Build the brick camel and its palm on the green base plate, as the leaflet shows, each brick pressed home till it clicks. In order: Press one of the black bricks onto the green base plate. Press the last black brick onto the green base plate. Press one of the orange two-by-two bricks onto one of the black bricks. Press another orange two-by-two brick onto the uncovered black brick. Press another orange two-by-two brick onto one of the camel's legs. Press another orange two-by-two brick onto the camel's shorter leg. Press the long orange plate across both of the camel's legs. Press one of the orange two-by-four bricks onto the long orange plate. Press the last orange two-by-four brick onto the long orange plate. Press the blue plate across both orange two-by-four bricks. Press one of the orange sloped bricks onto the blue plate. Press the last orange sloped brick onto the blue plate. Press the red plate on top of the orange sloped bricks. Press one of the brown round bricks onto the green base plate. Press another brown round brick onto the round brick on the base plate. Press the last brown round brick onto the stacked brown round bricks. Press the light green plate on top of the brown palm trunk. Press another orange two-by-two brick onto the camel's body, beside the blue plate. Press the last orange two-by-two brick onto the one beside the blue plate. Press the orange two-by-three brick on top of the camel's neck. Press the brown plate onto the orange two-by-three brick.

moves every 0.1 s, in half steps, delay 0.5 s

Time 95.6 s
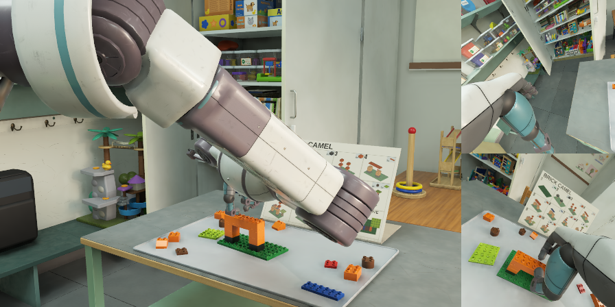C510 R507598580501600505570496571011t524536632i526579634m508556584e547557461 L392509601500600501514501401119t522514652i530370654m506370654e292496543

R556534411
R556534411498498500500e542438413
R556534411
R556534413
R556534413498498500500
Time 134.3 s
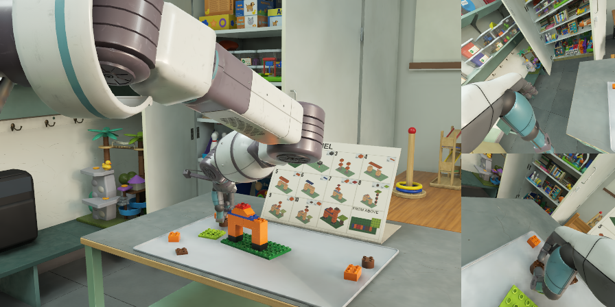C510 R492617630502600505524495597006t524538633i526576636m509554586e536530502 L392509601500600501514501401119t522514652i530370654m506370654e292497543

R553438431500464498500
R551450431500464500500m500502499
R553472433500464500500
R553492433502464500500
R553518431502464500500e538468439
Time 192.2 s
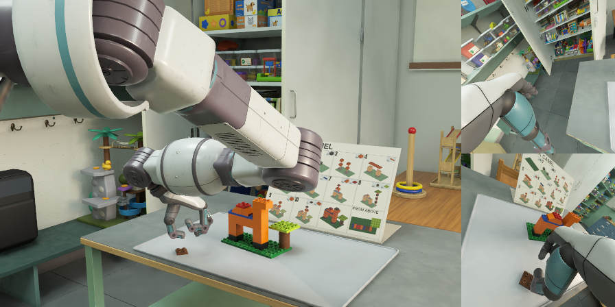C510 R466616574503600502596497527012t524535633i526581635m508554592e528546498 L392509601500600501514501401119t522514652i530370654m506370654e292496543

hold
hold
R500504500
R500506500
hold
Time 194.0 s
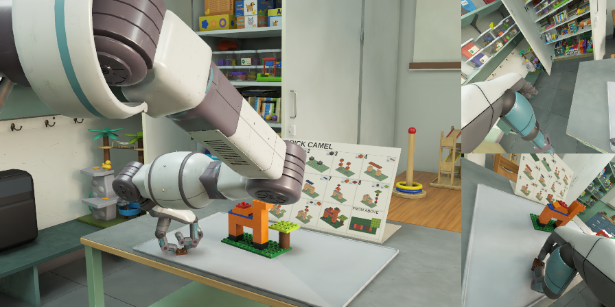C510 R463623574503600501597496524006t524539632i527577635m509554590e523550498 L392509601500600501514501401119t522514652i530370654m506370654e292497543

R562442505499482496500t500504499i500496499m500500496e561448487
R578436506499480496500m500500496e572442477
R582432504497478495500t500505498e575438471
R582434504497478495500i501495498m500501498e574440467
R580434504499478496500t501506498i501494497m500501498e570438462
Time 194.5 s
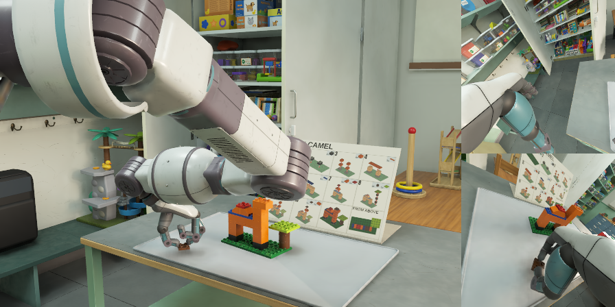C510 R467616574504600501596496528006t524539633i527577635m509554584e528546497 L392509601500600501514501401119t522514652i530370654m506370654e292496543

R580434504499478496500e569438458
R580432504499478496500t501507498i501493497m500501499e565438455
R582436504497478495500t501507497e562442451
R584436505499476496500e559442444
R582444504499478496500e553448443
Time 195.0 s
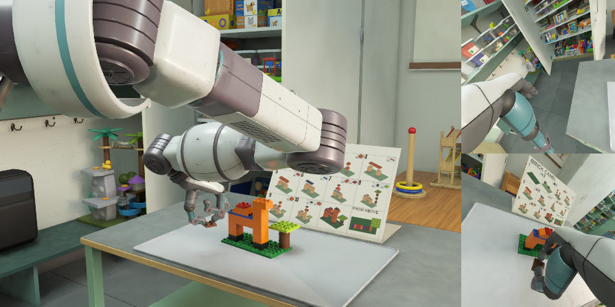C510 R487600576508600501588492546006t524539633i526577635m509555580e546531490 L392509601500600500514500401119t522514652i530370654m506370654e292497543

R575466501501480496500e545460444
R560488503501482496500
R544504503500488498500
R526510502500492500500
Rt500505498i501495498
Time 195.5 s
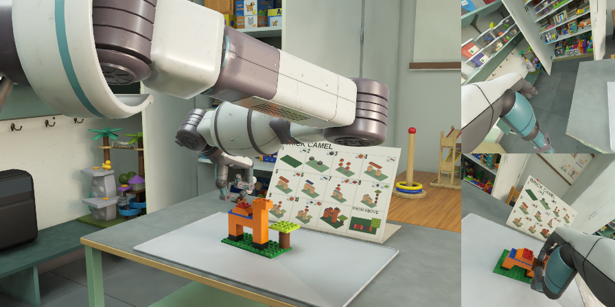C510 R508584577512599501577490563007t524539633i526577635m509556579e562516478 L392509601500600501514501401119t522514652i530370654m506370654e292496543

Rt500503499i500496499
Rm500500502
Rm500499502
R500504500i501497498m500499502
R500508500500498500500
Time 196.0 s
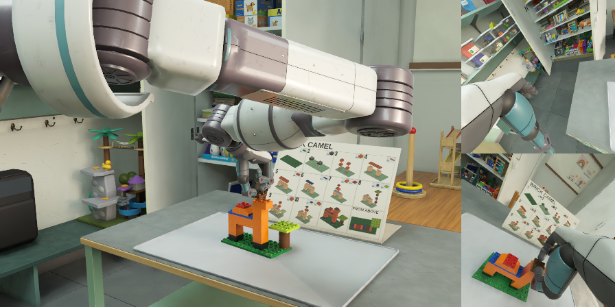C510 R518583577513599503570489571007t524539633i526577635m509556579e567512470 L392509601500600501514501401119t522514652i530370654m506370654e292496543

R502510502500496500500
R502508500
R502504500
R502502500
R506502501502500502500m500500501
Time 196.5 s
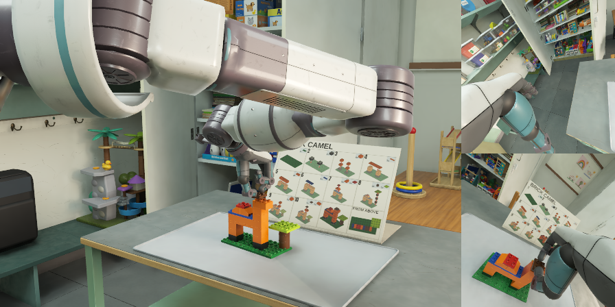C510 R518584577513599503570489571006t524539634i526577635m509555581e567513470 L392509601500600501514501401119t522514652i530370654m506370654e292496543

R508504501501500506500t501504498i501496498
R508504499500500510500t501505498i501495498m500501499
R506504499498500512500t501504499i500496499
R504508501498500512500t500505498
R502512500500500510500t500506498i500495498m500500499
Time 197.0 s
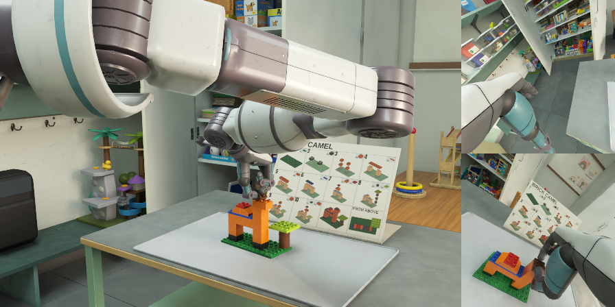C510 R518585578513599503569489572006t524539633i527577635m509555581e567513469 L392509601500600501514501401119t522514652i530370654m506370654e292496543

R502518500501500506500t501506498i501494498m500500499
R502526498t501507498
R502532498498500502500t501507498i501493498m500500499
R502540498
R502544500e497510506
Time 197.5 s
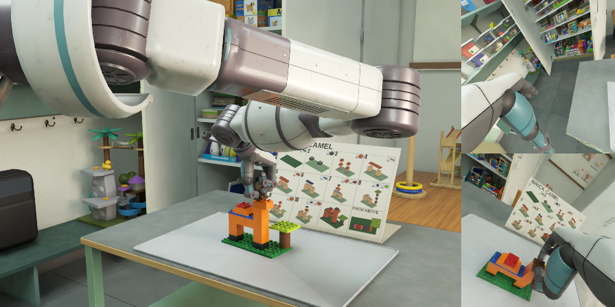C510 R519585578504600503570495572007t524539633i526577635m509556580e568513466 L392509601500600501514501401119t522514652i530370654m506370654e292496543

hold
hold
R502542500
hold
R500530500
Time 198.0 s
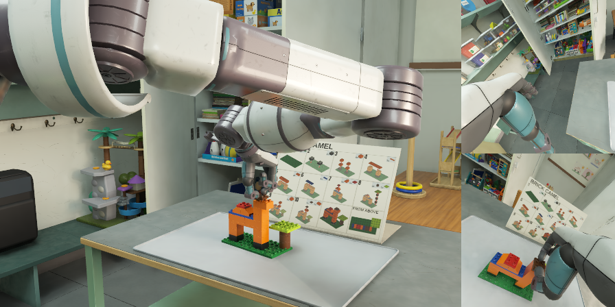C510 R519586578502600505570495571007t524539631i526577634m509556579e569513465 L391509600500600501514501401119t522514652i530370654m506370654e292496543

R500506500
R500494500
R500490502
R498490500
R498488500i501494497
R496492497503506496500t501504498i501496498
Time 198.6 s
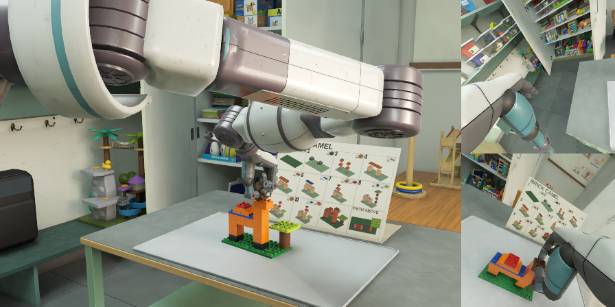C510 R519586578502600505570495571007t524539631i527578633m509556579e569513465 L391509600500600501514501401119t522514652i530370654m506370654e292497543

R492496497505518491500i501497498m500500501
R490502497506522489500e484508528
Rm500500502
R498500500503504496500i501496498
hold
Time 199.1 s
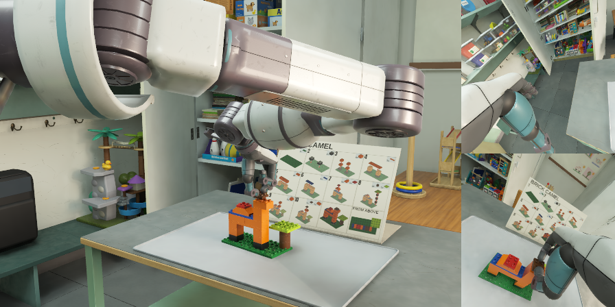C510 R519583578502600503570496572006t524539633i526577636m509556579e569512466 L392508601500600501514501401119t522514652i530370654m506370654e292497543

Ri500496498m500500499
R500502500498500500500
hold
hold
R502508500496502497500
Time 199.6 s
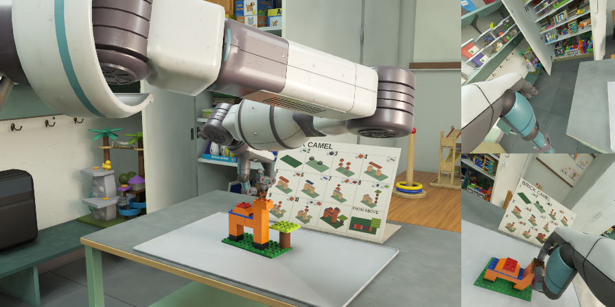C510 R518583577509599507577489563007t524539633i527577635m509556581e567513469 L392509601500600501514501401119t522514652i530370654m506370654e292496543

R502514498495504495500
R502516498
R500510500498500498500
R502504500
R504504501
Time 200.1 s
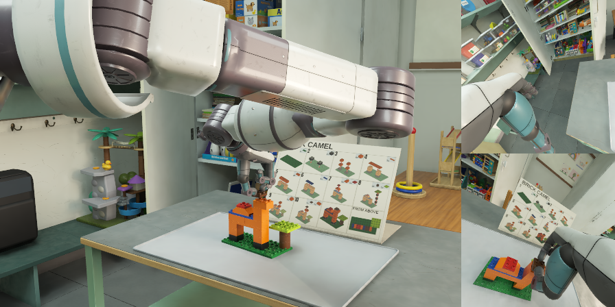C510 R518583577509599506577489563006t524539633i526577635m509556579e567513470 L392509601500600501514501401119t522514652i530370654m506370654e292496543

R506504499499500504500
R506504499500500510500
R506504501500500512500
R506506501500500512500
R504510501498500510500t501505498i501495498
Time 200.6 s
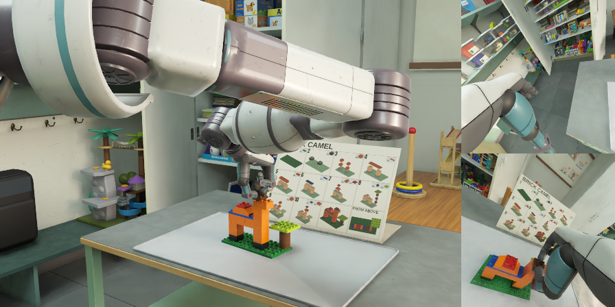C510 R519585577512599504577489562007t524539633i526577635m509556579e566514471 L392509601500600501514501401119t522514652i530370654m506370654e292496543

R504514499499502508500t501506498i501494498m500500499
R502520498t501507498
R502528498500500502500i501493498
R500532498
R500536498
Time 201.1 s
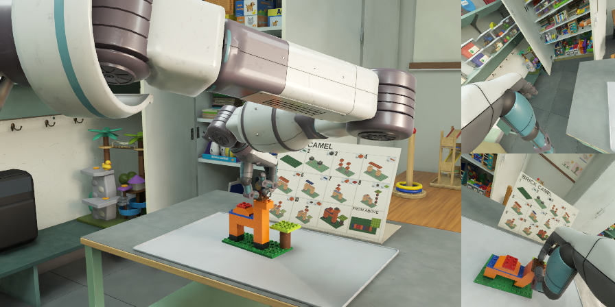C510 R519585577503600504578495563007t524539633i526577635m509556579e567514468 L392509601500600501514501401119t522514652i530370654m506370654e292496543

R502538498
hold
hold
hold
R500518500t501506499i501495499e499498504
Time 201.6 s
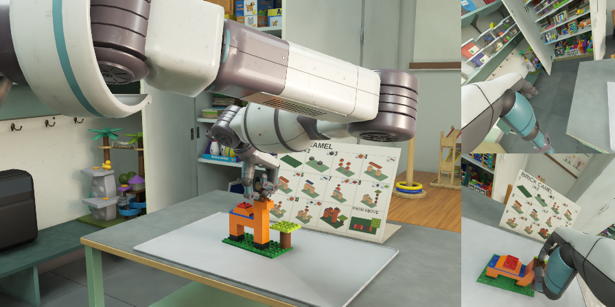C510 R519586577501600504578497562007t524539632i526577634m509556579e567514467 L392509601500600501514501401119t522514652i530370654m506370654e292496543

R500500500t500502500i500498500e501492506
R500494502t500499500i500500499
R500492502i500501500
Rt500498500
R498494498t500498500i500502500
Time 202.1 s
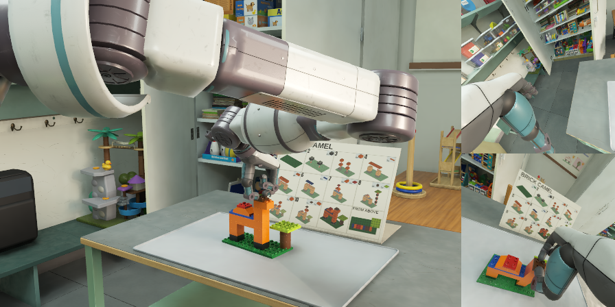C510 R519587577501600504578497562007t524539631i527577634m509556579e567515467 L391509601500600501514501401119t522514652i530370654m506370654e292496543

R500496498t500495501i499505501m500499505
R500494500t501492502i499509501m500498509
R500488502m500499510
R500484500t500496501i499505501m500500508
R500486500t500498500m500500506
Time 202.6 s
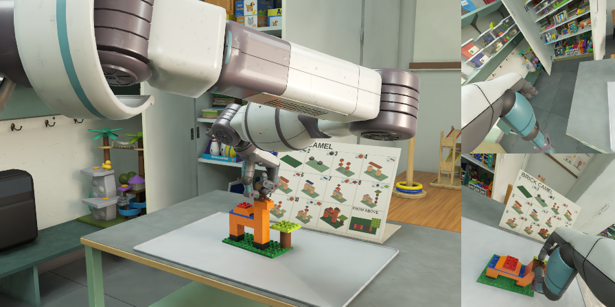C510 R520585578500600503578498562008t524538632i527578634m509556579e568513468 L392509601500600501514501401119t522514652i530370654m506370654e292497543

hold
hold
hold
hold
hold
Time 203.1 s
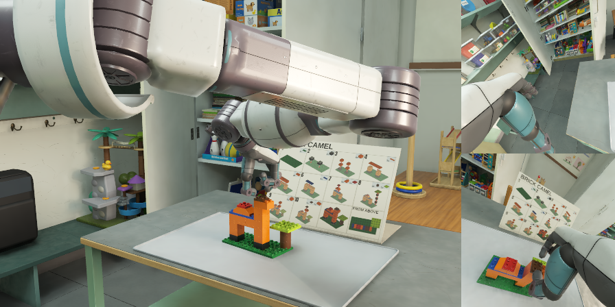C510 R520582577501600503578498562020t524530634i525587635m509554590e568512467 L392509601500600501514501401119t522514652i530370654m506370654e292496543

R500488500t500497500i500504500
R498474498t500493502i499507502
R489454492t498492505i498508505
R475448480e504478501
R451450462t499498503e504482503
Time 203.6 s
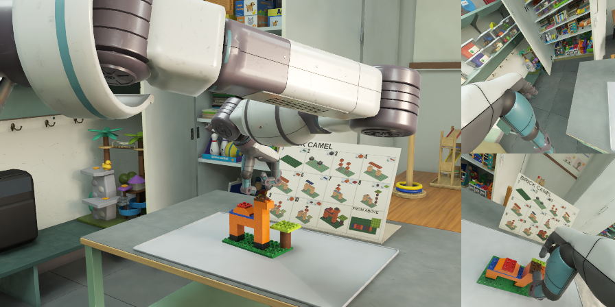C510 R519582577501600503578498562021t524529633i525587635m509554592e568512467 L392509601500600501514501401119t522514652i530370654m506370654e292497543

R431460447t500499502e499490506
R428476444500500500500e497502510
R438478454t499500501e494502511
R455488465t501500500e494504511
R467490475t501500500e495502509
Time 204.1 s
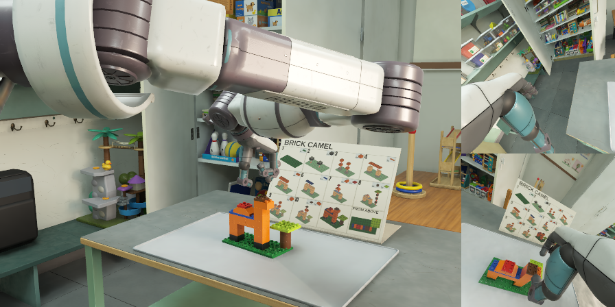C510 R516572575501600504578497562033t523521638i523596640m509554592e569508467 L392509601500600501514501401119t522514652i530370654m506370654e292496543

R482496487t501500500
R493498495500500500500
hold
hold
hold
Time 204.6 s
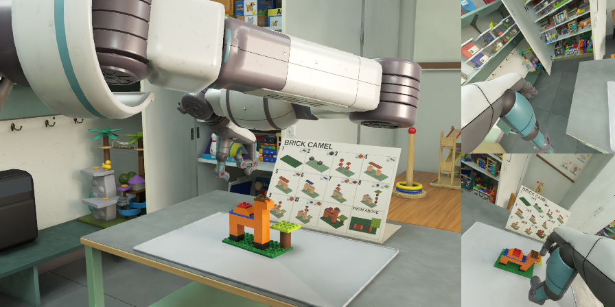C510 R501566563501600505578496562034t523521639i523596640m509554592e568509469 L392509601500600501514501401119t522514652i530370654m506370654e292496543

hold
hold
hold
hold
hold
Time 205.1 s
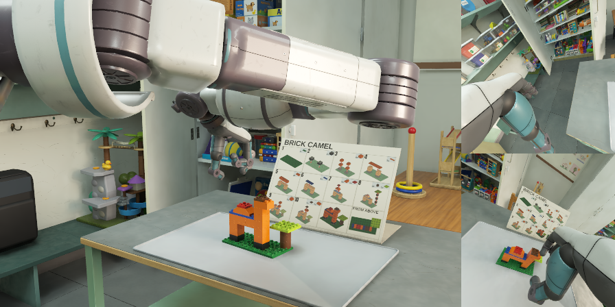C510 R500566562501600505578496562034t524520639i523596640m509554592e568509470 L392509601500600501514501401119t522514652i530370654m506370654e292496543

hold
hold
hold
hold
hold
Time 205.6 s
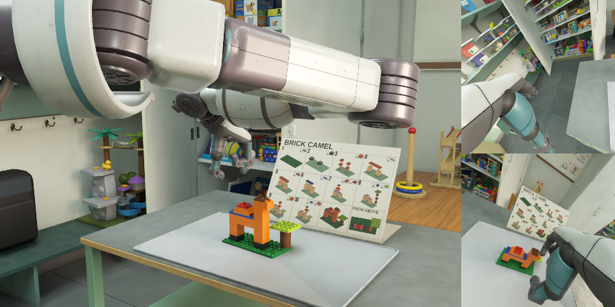C510 R500566562501600504578497562034t524520639i523596640m509554592e568509470 L392509601500600501514501401119t522514652i530370654m506370654e292496543

done
